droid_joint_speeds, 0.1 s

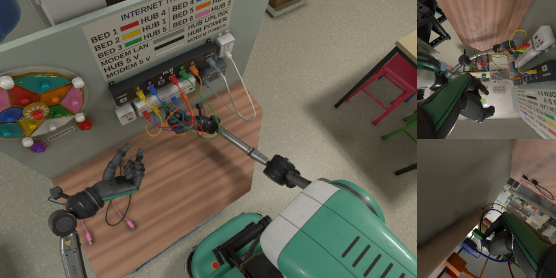R joints 54 -1 -26 46 146 -58 75, 677 47 217, 26 33 91, 20 90 -38, 0, tips 14 40 123, 16 54 126, 7 44 64, -10 41 58, -22 41 53. L joints 106 82 -73 98 -22 68 -29, 510 239 439, 50 -80 32, 29 51 81, 17, tips 15 -25 125, 16 -69 125, 6 -43 74, -10 -40 66, -21 -39 60. Torso joints 194. Base. Camera 237 261 1099, 28 -29 -92, -55 -83 9

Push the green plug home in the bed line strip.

[0.01, -0.02, 0.00, -0.05, 0.00, -0.02, -0.02, 1.00, -0.005, -0.093, 0.025, -0.015, 0.103, 0.025, 0.000, 0.000, 0.000, -0.002, -0.003, 0.024, 0.000, 0.000, 0.000, 0.00, -0.01, 0.00, -0.02, 0.00, 0.00, -0.01, 0.82, 0.000, 0.000, 0.000, 0.000, 0.000, 0.000, 0.000, 0.000, 0.000, 0.000, 0.000, 0.000, 0.000, 0.000, 0.000, 0.000, 0.000, 0.000, 0.00]
